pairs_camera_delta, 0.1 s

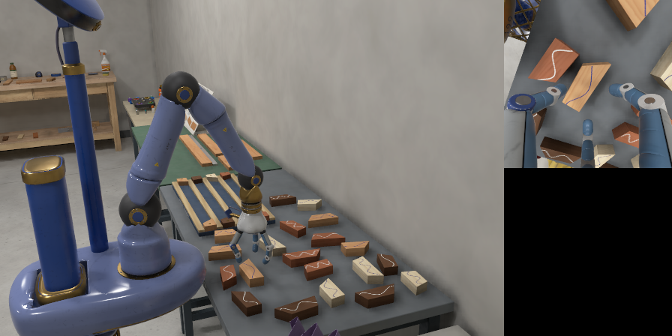R 4 263 1515, 3 94 33, 92 -15 35, 72, tips 0 -44 147, 38 22 147, -38 22 147. Base. Camera 807, -3 -95 -32

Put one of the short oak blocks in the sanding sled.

position x=+0 y=+1 z=+0 rotation rx=+0.0 ry=-0.1 rz=+0.1 grip=+1 index index_x=+0 index_y=+0 index_z=+0 middle middle_x=+0 middle_y=+0 middle_z=+0 | base forward=+0 left=+0 turn_left=+0.0
